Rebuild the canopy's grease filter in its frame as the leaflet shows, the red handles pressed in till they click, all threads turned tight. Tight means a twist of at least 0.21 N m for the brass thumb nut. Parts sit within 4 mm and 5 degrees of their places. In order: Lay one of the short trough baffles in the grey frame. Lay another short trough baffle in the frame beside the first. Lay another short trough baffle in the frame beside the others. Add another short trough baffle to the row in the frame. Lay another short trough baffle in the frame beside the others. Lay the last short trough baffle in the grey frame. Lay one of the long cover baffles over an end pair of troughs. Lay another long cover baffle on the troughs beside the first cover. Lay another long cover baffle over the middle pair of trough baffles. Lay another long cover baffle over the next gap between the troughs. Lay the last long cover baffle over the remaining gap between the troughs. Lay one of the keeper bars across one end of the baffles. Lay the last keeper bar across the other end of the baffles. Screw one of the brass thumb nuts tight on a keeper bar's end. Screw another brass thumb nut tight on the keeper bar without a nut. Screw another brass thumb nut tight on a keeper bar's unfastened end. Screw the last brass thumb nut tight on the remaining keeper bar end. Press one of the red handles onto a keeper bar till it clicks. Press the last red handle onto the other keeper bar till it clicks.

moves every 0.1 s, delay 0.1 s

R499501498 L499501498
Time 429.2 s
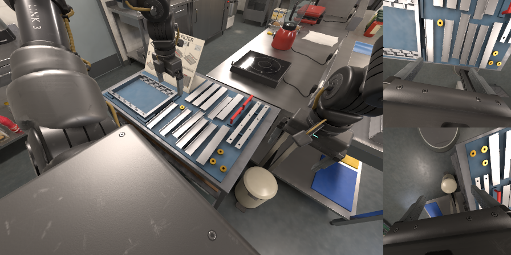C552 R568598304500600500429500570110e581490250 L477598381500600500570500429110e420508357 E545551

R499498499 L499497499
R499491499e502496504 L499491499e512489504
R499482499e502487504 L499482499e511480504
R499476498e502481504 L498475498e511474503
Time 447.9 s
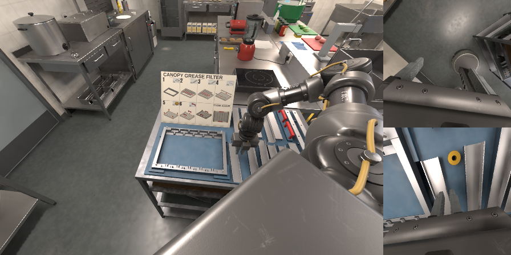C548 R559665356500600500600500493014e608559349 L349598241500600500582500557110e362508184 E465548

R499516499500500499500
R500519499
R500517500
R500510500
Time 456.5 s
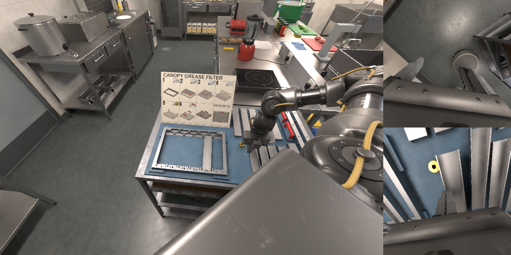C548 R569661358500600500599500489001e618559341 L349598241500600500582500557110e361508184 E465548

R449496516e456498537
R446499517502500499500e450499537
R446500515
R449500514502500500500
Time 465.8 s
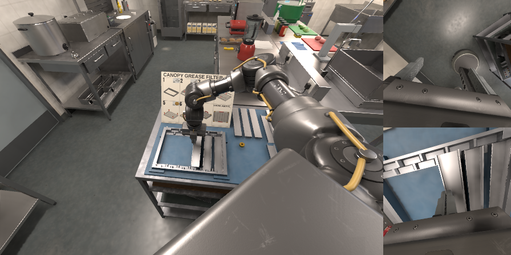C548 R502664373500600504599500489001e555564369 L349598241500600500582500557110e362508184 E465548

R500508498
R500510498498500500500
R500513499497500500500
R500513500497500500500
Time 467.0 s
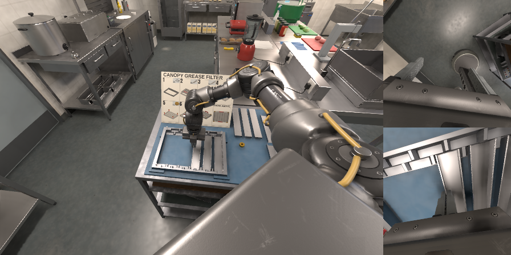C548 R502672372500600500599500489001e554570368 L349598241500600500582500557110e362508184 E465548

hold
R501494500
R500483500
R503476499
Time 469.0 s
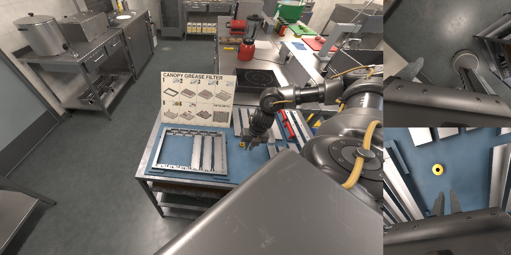C548 R572661359500600500599500489014e618559341 L349598241500600500582500557110e361508184 E465548

R553500491
R549501491e524497462
R542503492
R530506495
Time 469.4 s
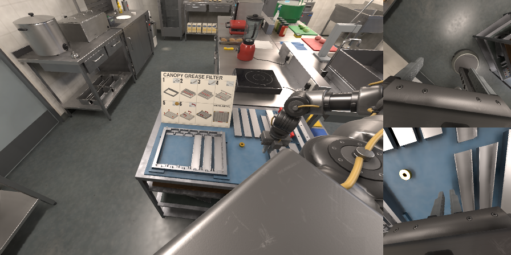C548 R593661355500600500599500489014e630557324 L349598241500600500582500557110e361508184 E465548

R518510497
R508510499
hold
R500501500
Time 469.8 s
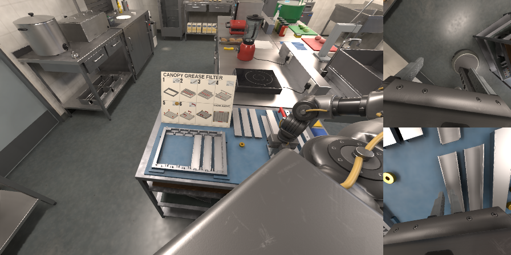C548 R600664354500600500599500489014e633556319 L349598241500600500582500557110e362508184 E465548

hold
hold
R500509500499500500500
R500517500
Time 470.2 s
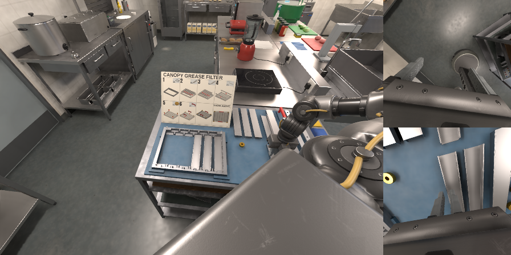C548 R600665354500600500599500489014e633556320 L349598241500600500582500557110e362508184 E465548

R500520501
R500517501
R500510500
hold
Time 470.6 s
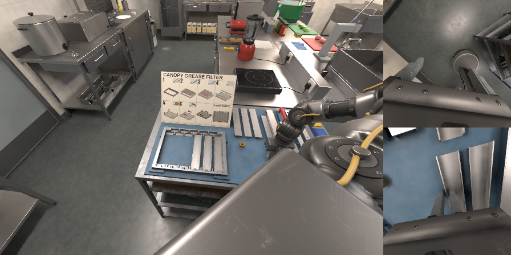C548 R600672354500600499599500489014e631557324 L349598241500600500582500557110e362508184 E465548

hold
hold
hold
R500500500500500500486
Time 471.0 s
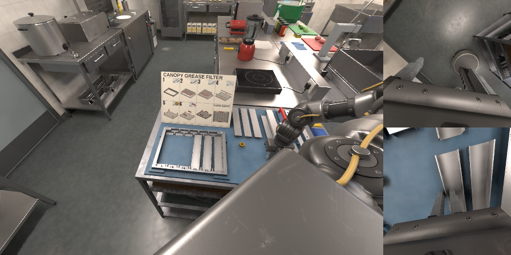C548 R600672354500600499599500489014e630558325 L349598241500600500582500557110e362508184 E465548

hold
R500500500
hold
R500494500
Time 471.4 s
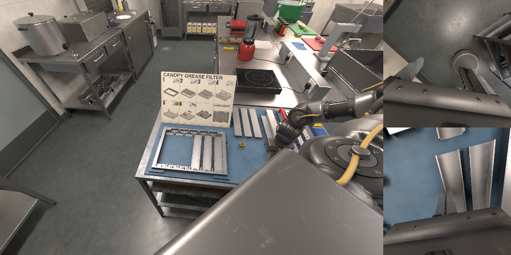C548 R600672354500600499599500489001e630558325 L349598241500600500582500557110e362508184 E465548

R500482500
R498473500
R494471500
R484477502
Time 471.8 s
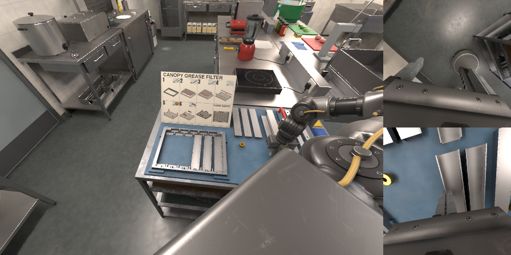C548 R600666354500600500599500489001e632556321 L349598241500600500582500557110e362508184 E465548

R471484505
R457491509500500500500
R449497510
R445500510
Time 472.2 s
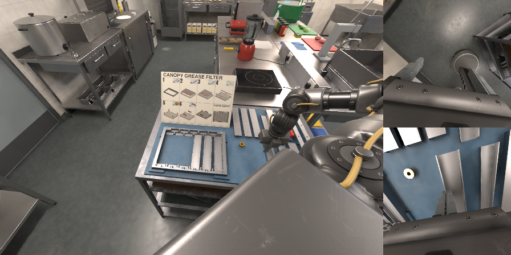C548 R589659356500600500599500489001e630556326 L349598241500600500582500557110e361508184 E465548

R445500509501500500500
R444499510e460503543
R444499510e455502542
R444498511e452503539
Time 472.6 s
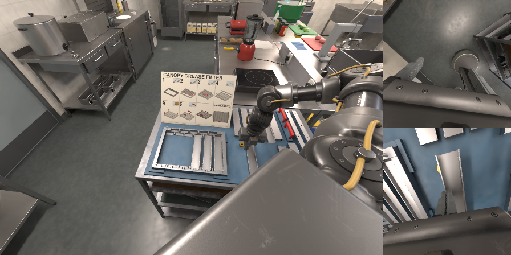C548 R564659361500600501599500489001e616559342 L349598241500600500582500557110e361508184 E465548

R445500509
R444499510501500500500
R445499509
R444499509
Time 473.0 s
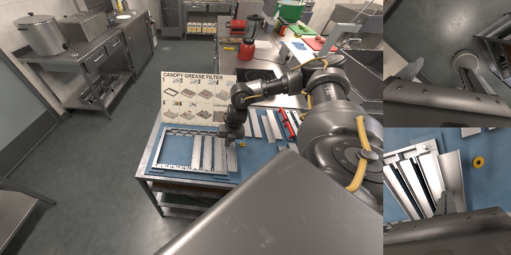C548 R541659365500600502599500489001e597560357 L349598241500600500582500557110e362508184 E465548

R445499510
R444499510501500500500
R445500510
R445500509
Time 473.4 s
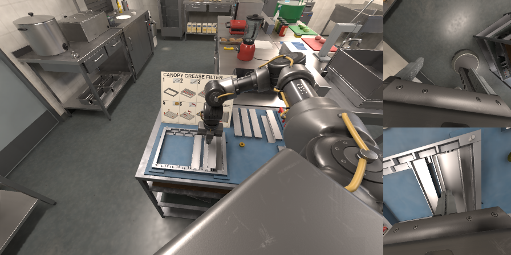C548 R518659369500600503599500489001e575562366 L349598241500600500582500557110e362508184 E465548

R445499510
R449500509501500500500e447498504
R454502508e453500501
R467505506
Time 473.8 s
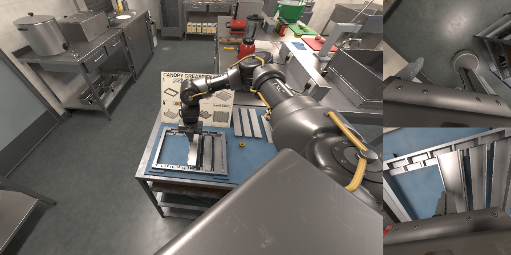C548 R496659373501600503599500489001e552563369 L349598241500600500582500557110e362508184 E465548

R481509503
R492509502
hold
hold
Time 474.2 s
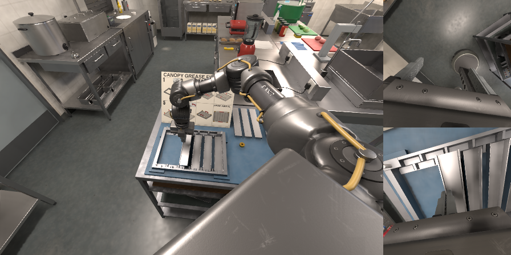C548 R489662374501600503599500489001e543565369 L349598241500600500582500557110e362508184 E465548

hold
hold
R500505499
R500510499
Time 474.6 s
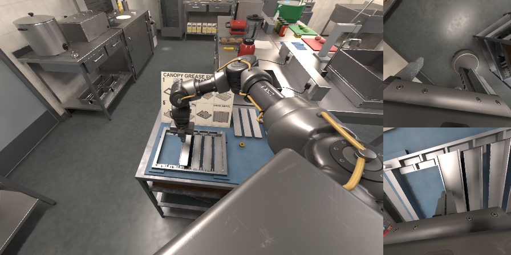C548 R489663374500600504599500489001e542566369 L349598241500600500582500557110e362508184 E465548

R501511498
R500509498
R500510498499500500500
R500512500497500500500
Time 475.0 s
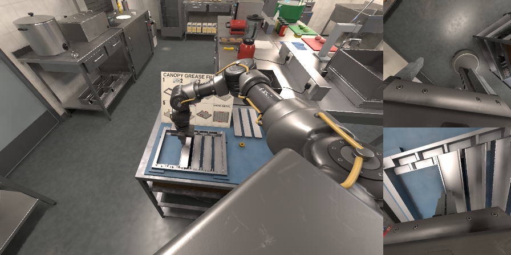C548 R489667374500600503599500489001e541568368 L349598241500600500582500557110e362508184 E465548

R500512500497500500500
R500510500498500500500
R500506501
hold
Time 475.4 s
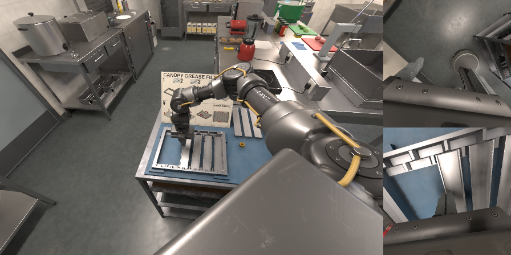C548 R489672374500600500599500489001e540571368 L349598241500600500582500557110e362508184 E465548

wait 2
R501500499500500500510
R500500500500500500508
R500500500
hold
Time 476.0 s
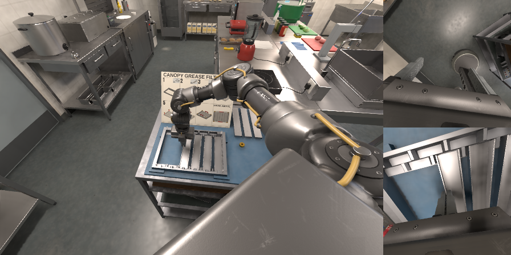C548 R489672374500600500599500489004e541572368 L349598241500600500582500557110e362508184 E465548

R501494499
R500483500
R503475501
R509476503
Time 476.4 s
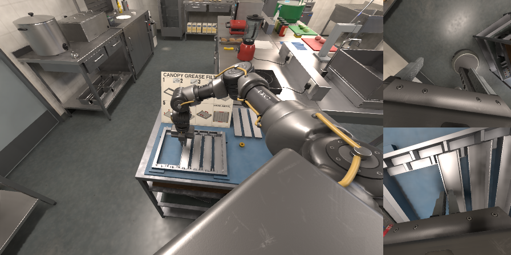C548 R489669374500600500599500489008e541570368 L349598241500600500582500557110e362508184 E465548

R521482506
R535489511
R546495515500500500506e543491500
R551498517e545491498
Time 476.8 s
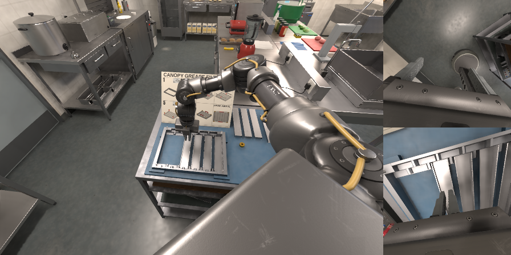C548 R497661376500600500599500489008e550565369 L349598241500600500582500557110e362508184 E465548

R553499517
R554500517
R553500517
R553500518
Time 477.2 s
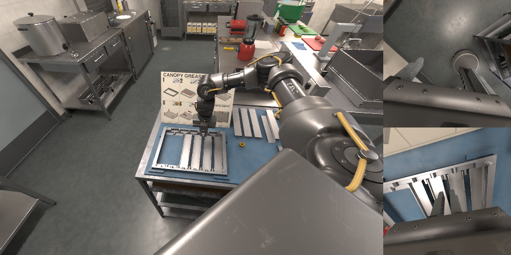C548 R518661383500600500599500489014e569562367 L349598241500600500582500557110e361508184 E465548

R554500518
R554500518
R554500517e531494488
R554500517
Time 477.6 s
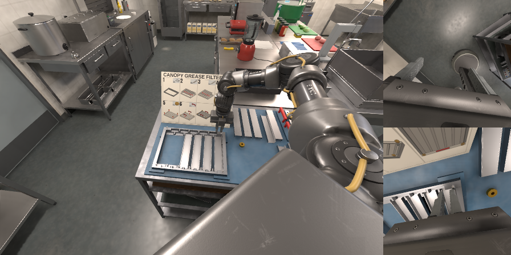C548 R540661390500600500599500489014e585561363 L349598241500600500582500557110e362508184 E465548

R553500517
R553500517500500500500
R554499518
R554500518
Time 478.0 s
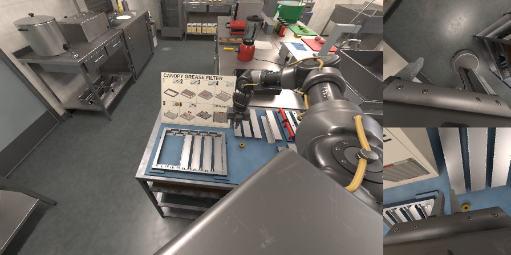C548 R562662398500600500599500489014e595561358 L349599241500600500582500557110e361509184 E465548

R554500517
R553500517
R553500517
R553500518
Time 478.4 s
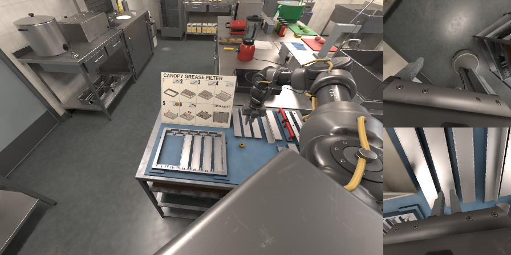C548 R581662404500600499599500489014e600561355 L349599241500600500582500557110e361508184 E465548

R549501517
R543503514
R531506511
R519510506e489510505
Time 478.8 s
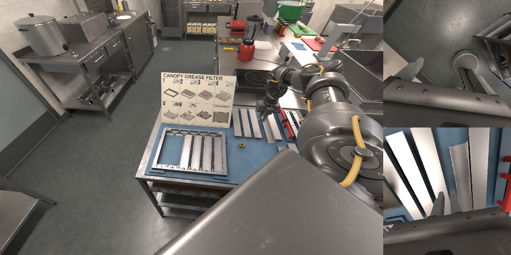C548 R604662411500600499599500489014e597565356 L349599241500600500582500557110e361508184 E465548

R508510503e494506502
Re498502500
hold
hold
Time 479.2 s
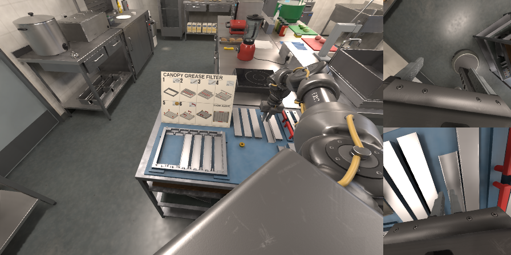C548 R609665413500600499599500489014e594567358 L349598241500600500582500557110e362508184 E465548

hold
R501509500
R501517500
R500520500501500500500
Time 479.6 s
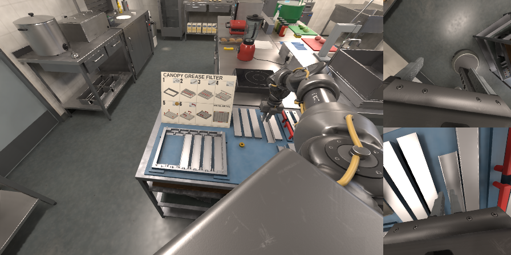C548 R609666413500600500599500489014e593568358 L349598241500600500582500557110e361508184 E465548

R499517501
R500511500
R500504500
hold
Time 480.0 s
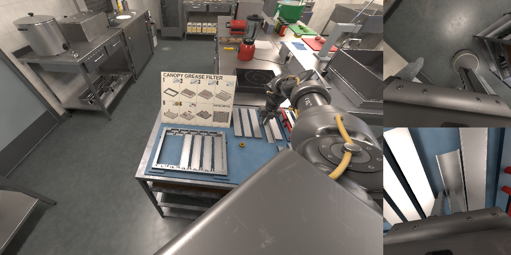C548 R609673413500600500599500489014e591573358 L349598241500600500582500557110e362508184 E465548

hold
hold
R500500500500500500486
hold
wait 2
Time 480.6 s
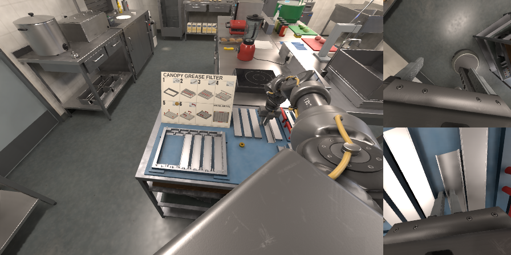C548 R609673413500600501599500489010e591573358 L349598241500600500582500557110e362508184 E465548

R500498500
R500487500
R500475499
R496470497
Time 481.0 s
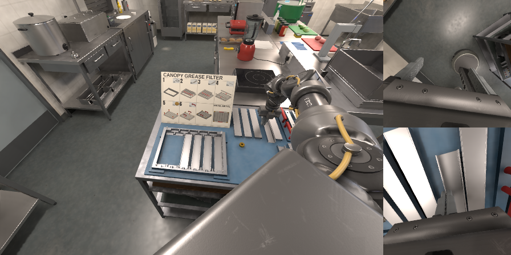C548 R610671413500600500599500489001e592572358 L349598241500600500582500557110e362508184 E465548

R491473493
R479481485
R467488478
R457494472
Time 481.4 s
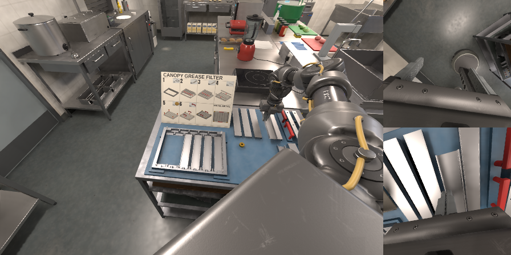C548 R607662411500600501599500489001e600562355 L349598241500600500582500557110e361508184 E465548

R453497469500500500500
R450499469
R449500471
R447500473
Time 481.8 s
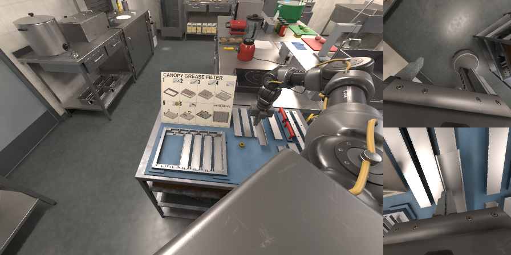C548 R587659399501600502599500489001e608559349 L349598241500600500582500557110e361508184 E465548

R447500476500500500500
R444500480
R444500482e475500517
R443500486e469499519
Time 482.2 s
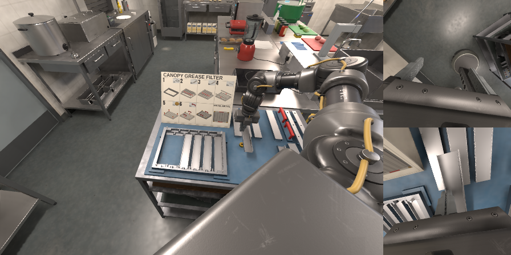C548 R568659390501600502599499489001e604559352 L349598241500600500582500557110e361508184 E465548

R443500488500500500500e463500521
R442500490
R443499492
R442499493
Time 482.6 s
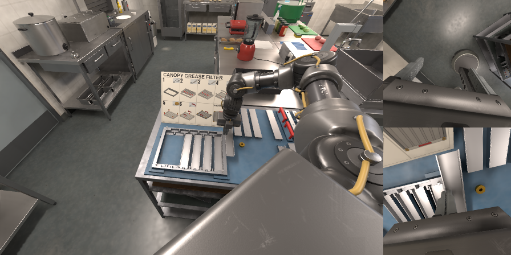C548 R542659384501600502599499489001e589559361 L349598241500600500582500557110e362508184 E465548

R442500493501499501500
R442499493
R442499492
R442499492500500500500e443503508
